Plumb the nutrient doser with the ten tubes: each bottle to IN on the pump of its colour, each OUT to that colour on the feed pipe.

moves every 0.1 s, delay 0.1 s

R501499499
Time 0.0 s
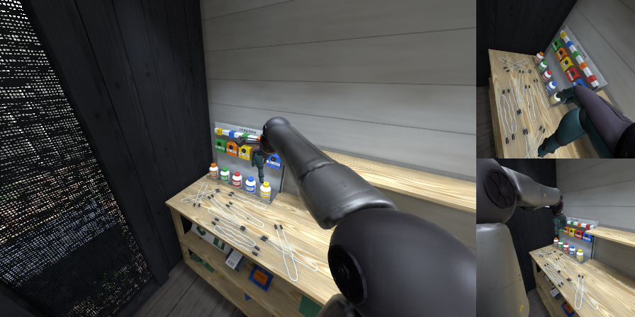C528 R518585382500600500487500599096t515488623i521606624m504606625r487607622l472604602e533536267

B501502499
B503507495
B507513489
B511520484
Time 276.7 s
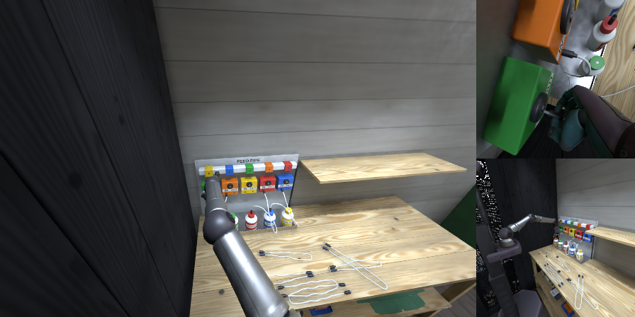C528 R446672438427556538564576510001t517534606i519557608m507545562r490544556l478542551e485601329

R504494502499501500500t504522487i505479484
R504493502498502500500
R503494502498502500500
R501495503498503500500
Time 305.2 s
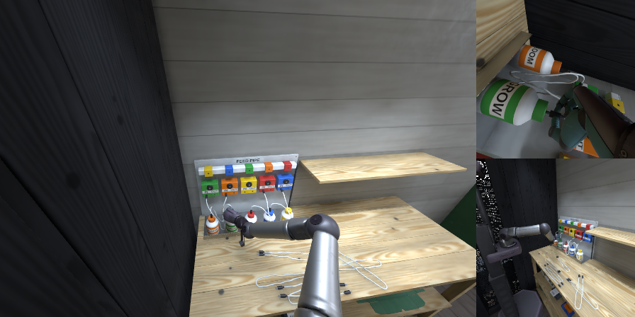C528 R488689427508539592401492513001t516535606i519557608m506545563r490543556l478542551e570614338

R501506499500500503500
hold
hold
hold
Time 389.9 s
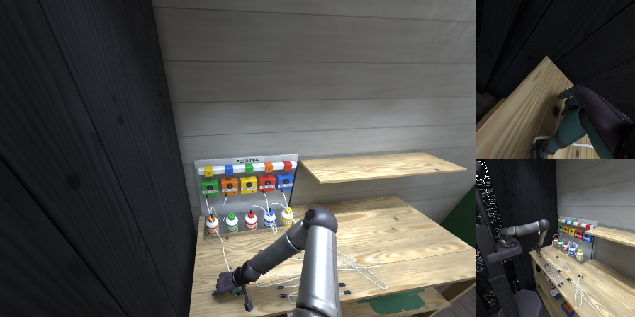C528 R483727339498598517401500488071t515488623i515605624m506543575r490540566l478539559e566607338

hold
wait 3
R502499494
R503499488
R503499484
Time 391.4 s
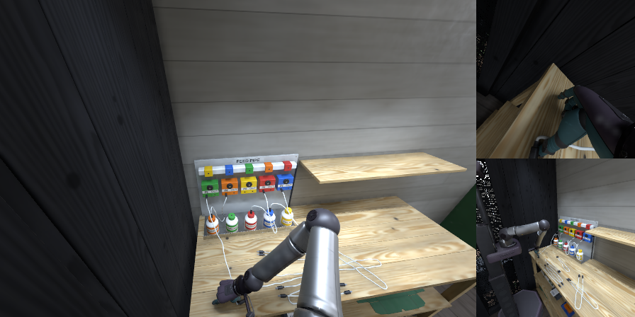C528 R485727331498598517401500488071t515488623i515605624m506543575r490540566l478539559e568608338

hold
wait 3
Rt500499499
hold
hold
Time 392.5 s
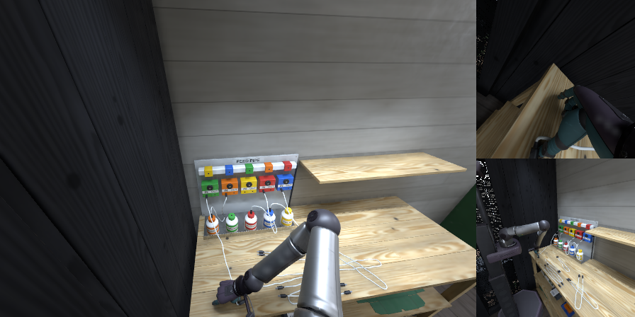C528 R485728330498598517401500488071t515488622i515605624m506543575r490540566l478539559e569608337

R502499487t501503501
R502500487t501502500
R501500489
R501500493
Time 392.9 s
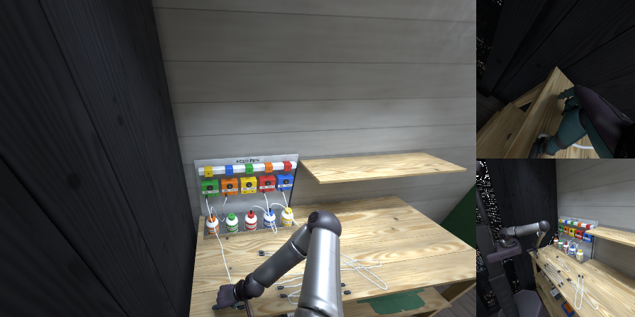C528 R485728326498598517401500488067t515492623i515605624m506543575r490540566l478539559e569609337

Rt502500500
hold
hold
hold
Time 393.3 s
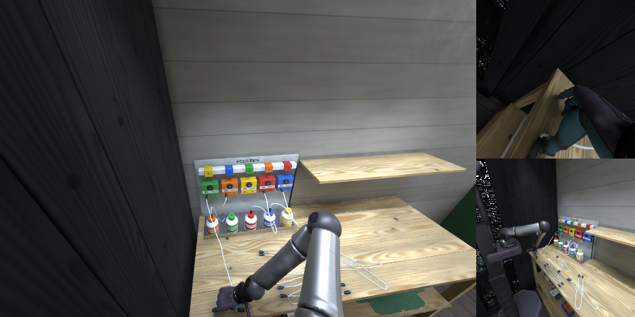C528 R485728325498598517401500488067t515492623i515605624m506543575r490540566l478539559e569610337

hold
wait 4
Rt503499500
hold
hold
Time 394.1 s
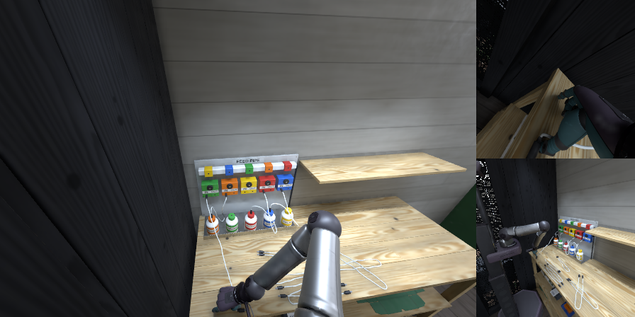C528 R485728325498598517401500488067t516492623i515605624m506543575r490540566l478539559e569610337

R500500496
R500500494
R500500502
R499499514
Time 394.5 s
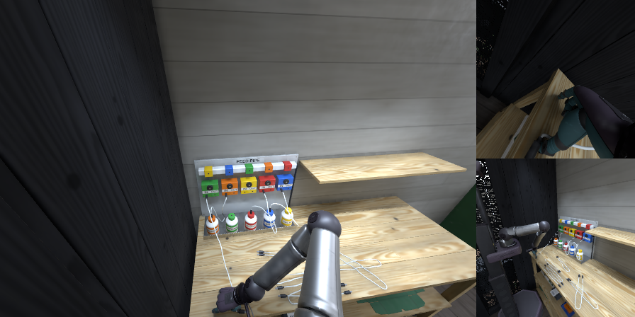C528 R485728324498598517401500488067t516492623i515605624m506543575r490540566l478539559e569610337

R499499527
R499500534
R499500537t500501500
R500499538t499500500
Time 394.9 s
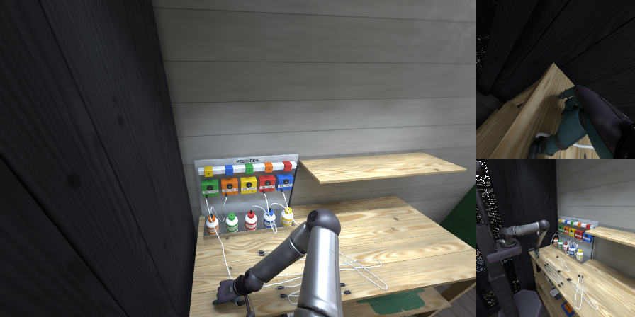C528 R485728332498599517401500488068t518491623i515605624m506543575r490540566l478539559e568608338

R500499537
R500498535t498500500
R500493530t498497500
R501485524t498507502i500491502
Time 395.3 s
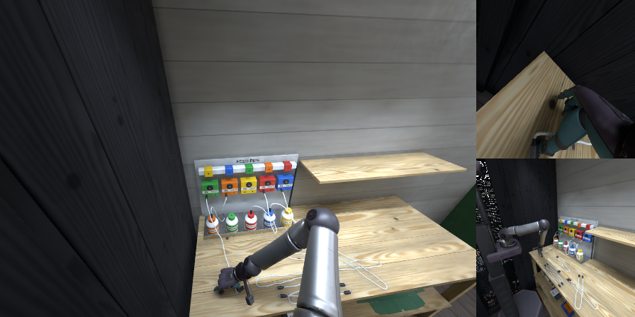C528 R485727345498599517401500488068t517492623i515605624m506543575r490540566l478539559e567607338

R500473518t499508502
R500465512i500492501
R500470507t500507501i500493501
Rt500523501i501477502m500500497r500500498l501500498
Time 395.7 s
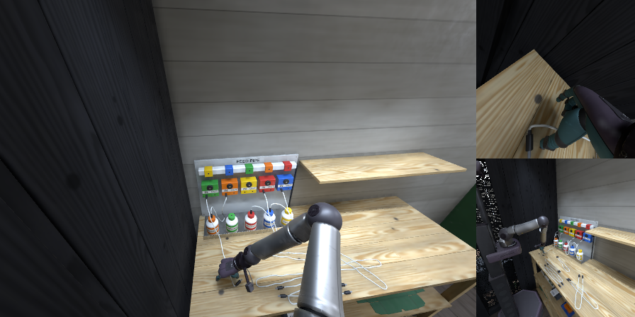C528 R485719351498598517401500488056t515499625i515596626m506543575r490540566l478539559e566600336

Rt500506501i500493501m500500499r500500499l501500500
Rt501518500i501482500m500500497r500500498l500501498
Rt500487498i500513498m500500502r500500501l500500501
hold
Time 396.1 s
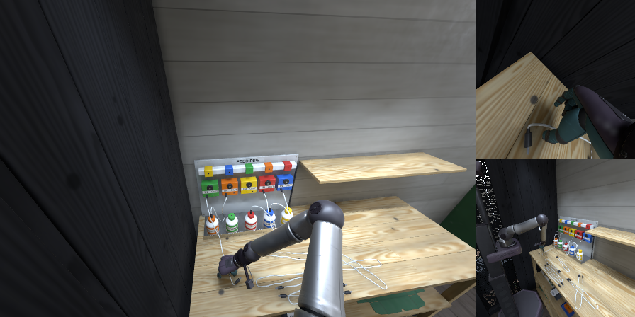C528 R485716352498599517401500488032t515514626i516579627m506543572r490540564l479539558e566596335

R501492497t500491496i500507492
R501479492t500501494i500500497r500500501
R502472490500497499500t500510488i500490486
R503476491499490496500t500511484i500489485
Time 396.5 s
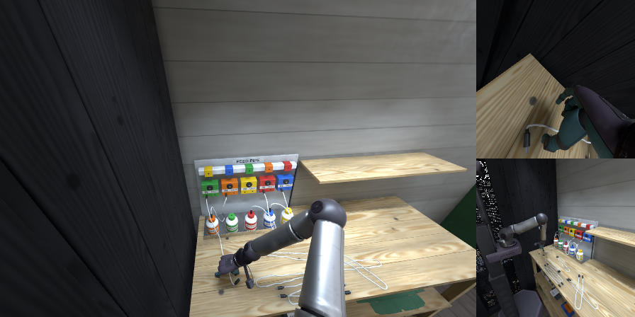C528 R485713350498598517401500488044t516506621i515588622m506543575r490540566l479539559e566594334

R504485495498484494500t501512487i501489486e478475497
R504494498497480492500t501512493i501491494e472481502
R504499498496479491500t501510497i501491499
R505501498496478491500t501504499i501495500
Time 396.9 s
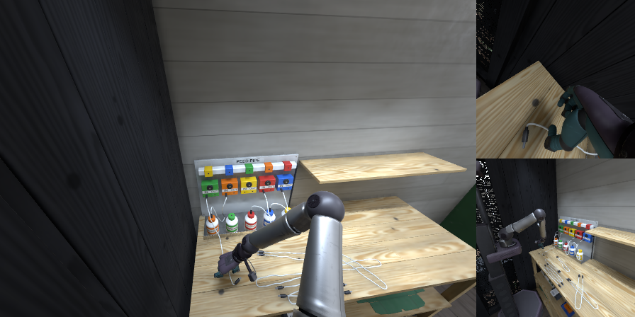C528 R486708349502599515405507470023t516521607i516573607m506543575r490540566l479539559e561585332

R505503498496478491500t500501500i500495500
R505504498496478491500t500499500i500497500
R504505498497478491500
R504505498497478491500t500503500i500499500
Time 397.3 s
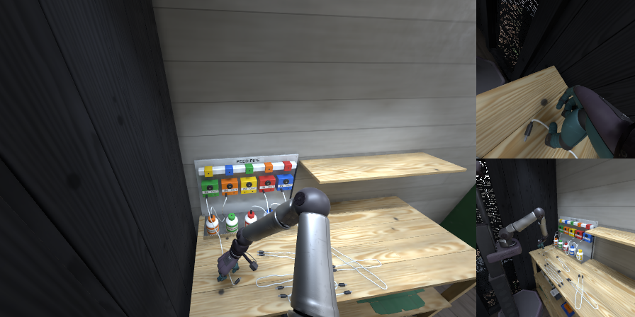C528 R488709348509599512416514447017t517523606i517567608m506543575r490540566l479539559e552583335

R503505498497478491500t500501500i500498500
R503505498496478490500t500507498i501492497m500500498r500500498l500500499
R503505498497478490500t500502499i500498499m500500499r500500499l501500500
R504505498497478490500t501508498i501494498m500500497r500500498l500500498
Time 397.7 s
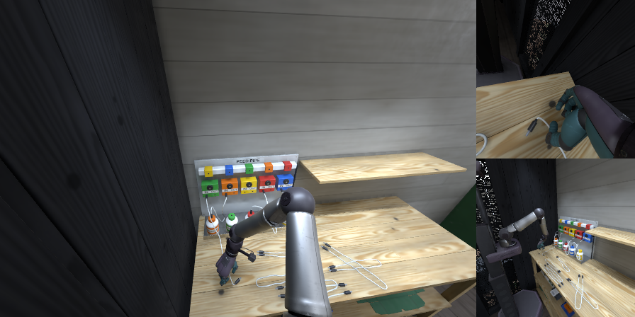C528 R489711348516598511435519427011t517527606i518563606m506543574r490540565l479539559e543584337

R503505498497478491500t500499501i499505502m500500501r500500501l500500501
R503505498496478491500
R503506498496478491500
R503506498496478491500
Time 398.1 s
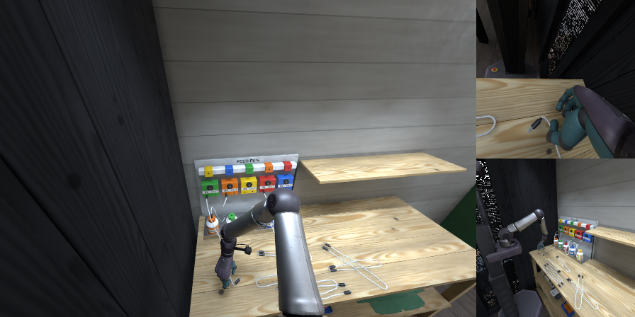C528 R490713348524596513458522412011t517528606i517566608m507543574r490540566l479539559e533587339

R503506498497478491500
R503506497497478491500
R502506497497477491500
R502506498497477491500
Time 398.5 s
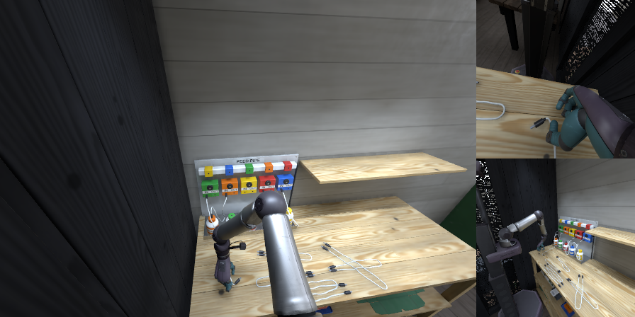C528 R491715347530594516484521403013t517527606i517567608m507543574r490540566l479539560e524591340

R502506498497478491500
R503506498497478491500
R503506498497478491500
R503506497497478490500
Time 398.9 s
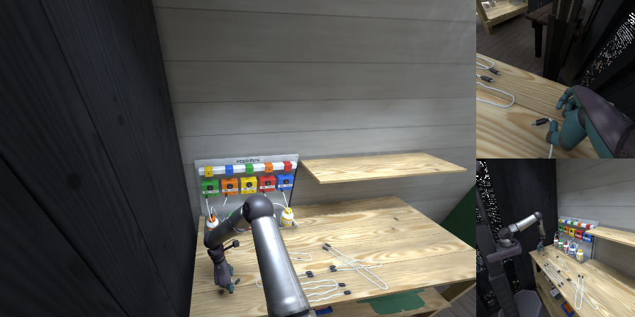C528 R492717347535591521512518402013t517527606i517567608m507543574r490540566l479539560e514594340

R502506498497478490500
R502506498497478491500
R502507498497478491500
R502506498497478491500
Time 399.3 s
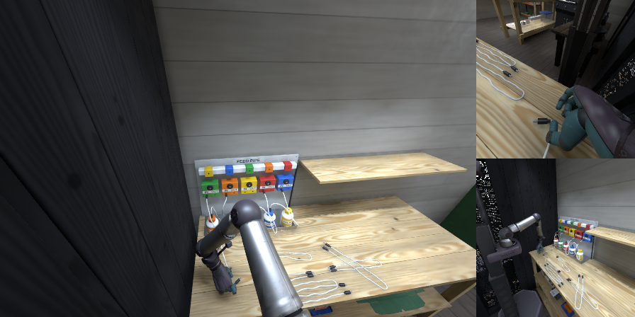C528 R493719347538588527538511408013t517527606i517567608m507543574r490540566l479539560e505598339

R501508498497478491500
R502509498497479491500
R502508498497483493500
R501505498
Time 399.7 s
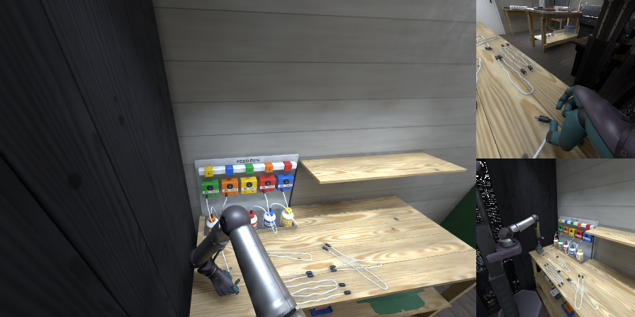C528 R493722347540585533561503421013t517527606i517567608m507543574r490540566l479539560e497603336

R501502499499495498500
hold
hold
hold
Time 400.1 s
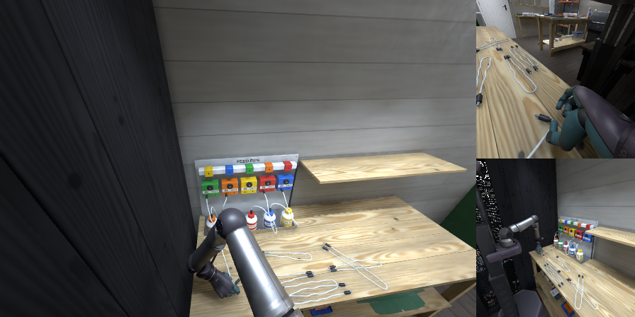C528 R493723347540585535566500425013t517527606i517567608m507543574r490540566l479539560e493605335

R508509506500499500500
R515518513500498500500
R516521514
R510518509
R505512504
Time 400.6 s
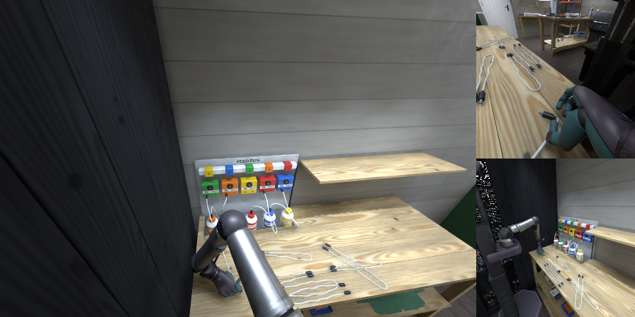C528 R497728350540585535567499426013t517527606i517567608m507543574r490540566l479539560e494609336

R502506501
hold
R501501499
Rt501504501i501495500
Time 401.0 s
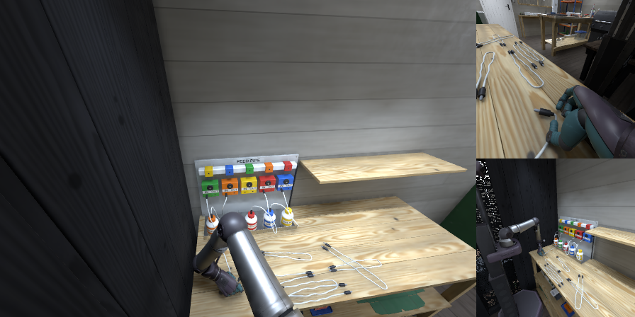C528 R497731351539585535567500426013t517527606i517567608m507543574r490540566l479539560e494611337

hold
Rt500504501i500495500
Ri500495500
Rt499503500i500495500
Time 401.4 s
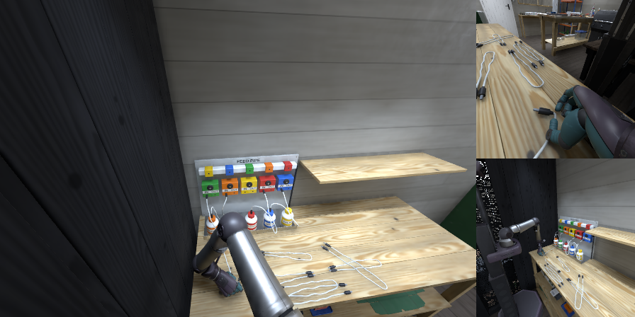C528 R497731351539585536567500426007t518530606i518562608m507543574r490540566l479539560e494611337

R503501499500500500500t499499500i501495500
Rt500497500i501495500
Ri501494500
Rt500498500
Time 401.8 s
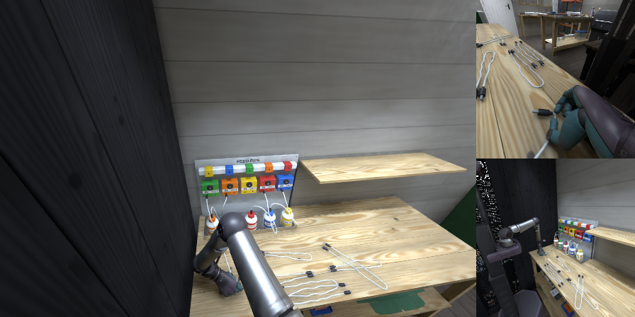C528 R498731351539585536568500426005t518529606i519556609m507543574r490540566l479539560e494611337

Ri501494499
Rt500504499i501495497
Rt501513495i502488491m500500497r500500498l500500498
R500500499t502521490i504482485r500500497l501500497
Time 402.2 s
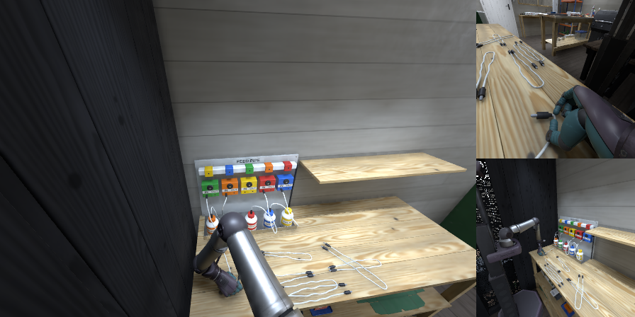C528 R498731351539585536568500426003t518530606i519553608m507543574r490540566l479539560e494611337

Rt502521490i504483487m500500497
R501495498t502519491i503484490m500500497r500500497l501501497
R501490499t502519490i504484488m500500497r500500497
R501490499t502520488i504483486m500500497l501500498
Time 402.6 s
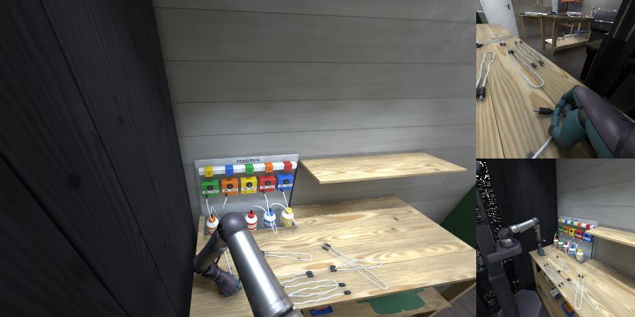C528 R498730351539585536568500426000t518537605i520547606m507543570r490540562l479539556e494611337

Rt502521487i504482485m500500497r500500497l500500498
R501497500m500500497l500500498
Rt503521486i505482484m500500497r500501497l500500498
R501499499m500500497l500501498
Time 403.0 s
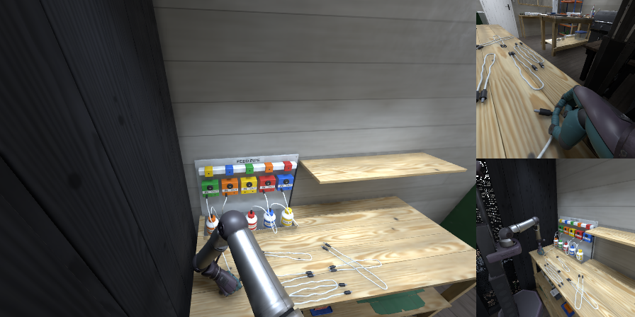C528 R498728351539585536567500426000t518538606i520547607m507543566r490540559l479540554e495609337

Rr500501498
Rm500501498
Rr499501499l500501499
Rm500501499r499501499
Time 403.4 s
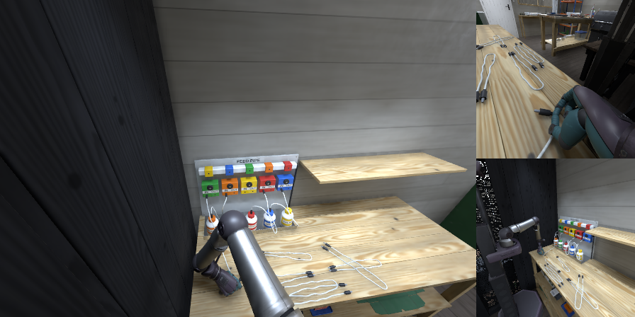C528 R498728351539585536567500426000t518538606i520547607m507544563r490541557l479541552e495609337

Rl500501499
Rr500501499
Rr500501499
hold
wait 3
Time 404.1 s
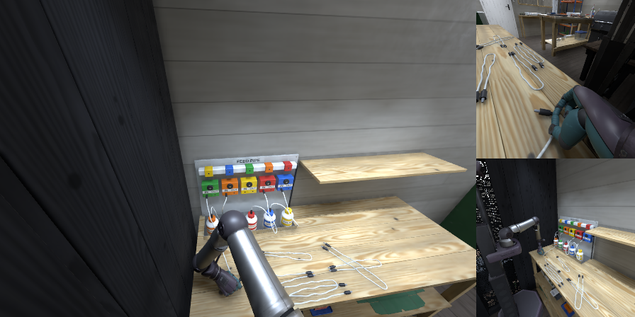C528 R498728351539585536567500426000t518538606i520547607m507545563r490543556l478542551e495609337

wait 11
R497489496t503520486i505483484
R493480493t501512494i502493492m500500502r500499502l501499502
R493480493t500498499i499509499m500499504r500498507l501499503
Rt500490502i498519501m499499510r500498506l500499505
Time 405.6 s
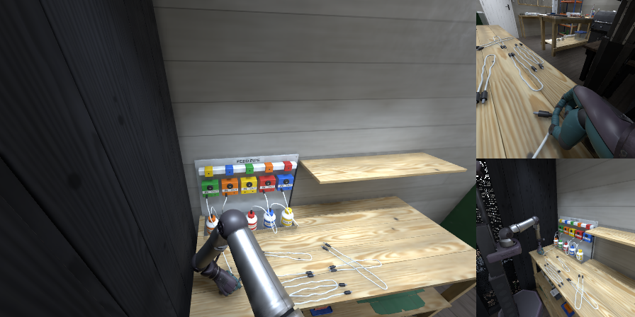C528 R497726350539585536567500426000t518538606i520547607m507545563r490542556l478542551e494607336

Rt500488503l500499504
Ri498512502r500500502
Rt499496499m500500502r500500502l500500502
Rm500500502r500500502l500500502
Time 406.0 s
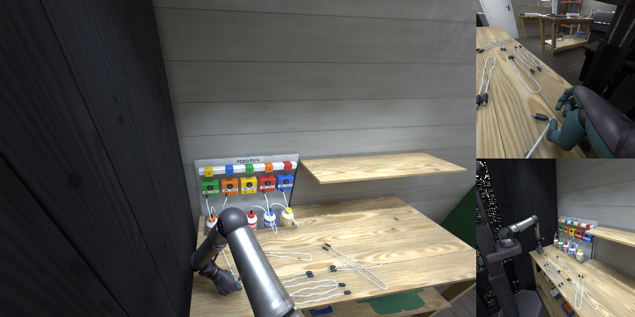C528 R496723349539585536567500426011t518528608i518566608m506544573r490540562l478540556e494604336

Rr500500502
Rm500500501r500500502
R504499503r500500502l501500501
R511499510500502500500
R517499517500503500500
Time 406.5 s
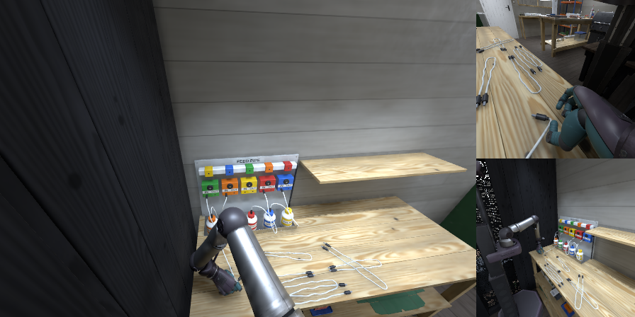C528 R496723350539585536567500426013t517527606i517567608m506543574r490540566l478540558e494604336

R521500521500504500500l500499501
R518504517500503501500
R511511510
R504517502
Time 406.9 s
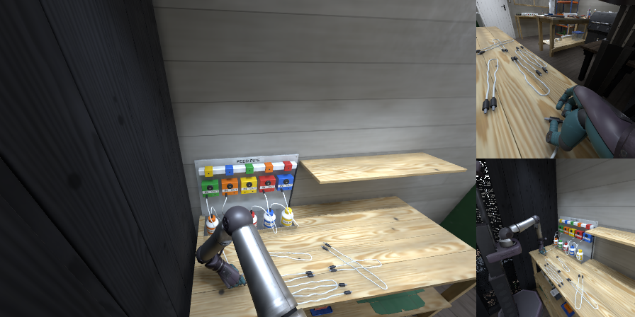C528 R502724356540585534564500423013t517527606i517567608m506543574r490540566l479539559e498605338

R499518498
R498515496
R498511496
R499507497
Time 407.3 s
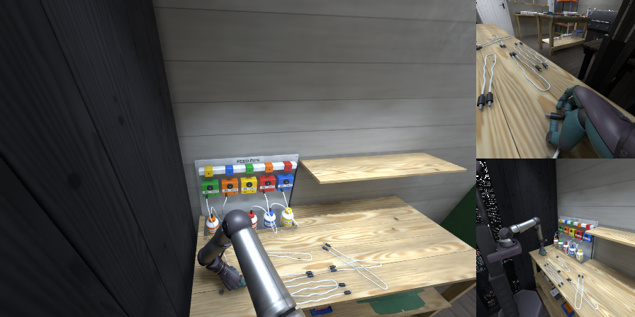C528 R502729356540585534564500423013t517527606i517567608m506543574r490540566l478539559e498610338

hold
hold
R501500499
hold
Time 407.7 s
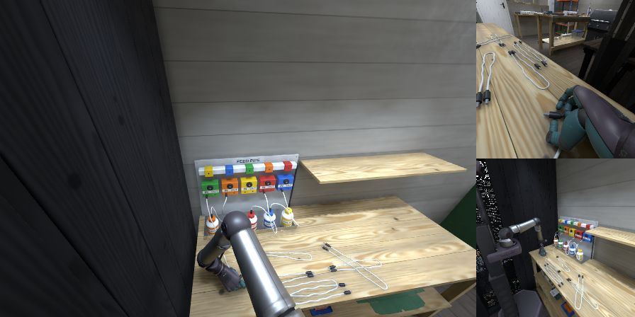C528 R501731355540585534564500423013t517527606i517567608m506543574r490540566l478539559e497612338

hold
hold
hold
hold
R500499499t501505501i501495500
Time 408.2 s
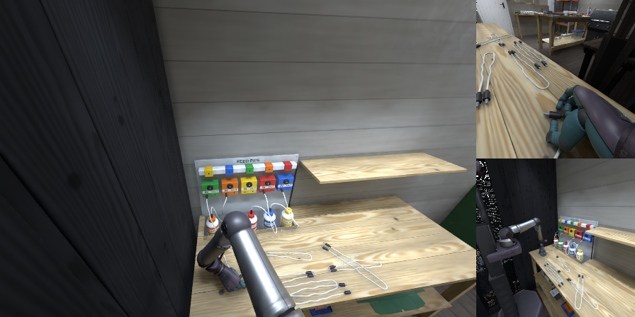C528 R501731355540585534564500423013t517527606i517567608m506543574r490540566l478539559e497612338

hold
Ri501495500
Rt500502500i500495500
Ri500495500
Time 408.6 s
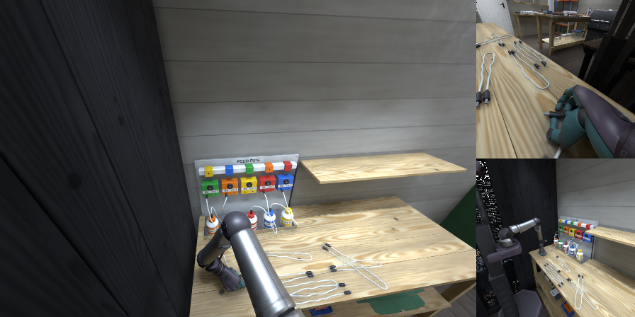C528 R501731355540585534564500423006t518532607i518562608m506543574r490540566l478539559e497612338

Rt500501499i501495499
Rt500503499i500499499
Rt501507496i502492496m500500499r500500499l501500499
Rt502515492i503485491m500500497r500500497l501500497
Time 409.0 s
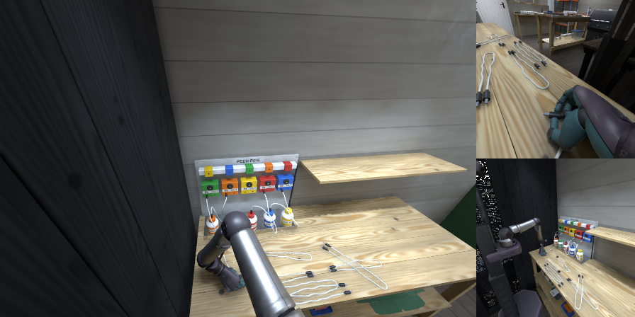C528 R501731355540585534564500423003t518533607i518559608m506543574r490540566l478539559e497612338

Rt502521487i504479486
R501499499t502521487m500500497r500500497
R501493499m500500497r500500497l501500498
R501485499i505480486m500500497l501500498
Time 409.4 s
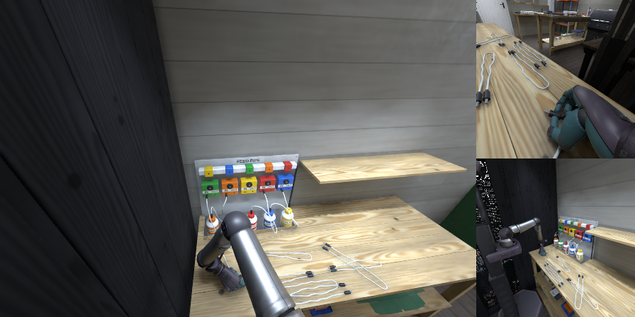C528 R501731355540585534564500423001t519534606i519557607m506543571r490540563l479539557e497612338

R501473499t502521487i504479486m500500497r500500497l500500498
R501465499t502521486m500500497r500500497l500500498
R501471499
R501483499i505478485m500500497r500501497l500501498
